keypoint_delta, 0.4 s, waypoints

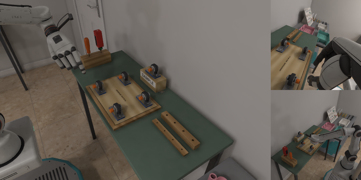R -276 478 779, 33 94 -1, 44 -16 -88, 20, tips 21 37 176, 22 96 179, 9 62 105, -14 57 94, -30 55 85. Base. Camera 665, -2 62 78, 100 3 0

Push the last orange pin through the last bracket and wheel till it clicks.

done
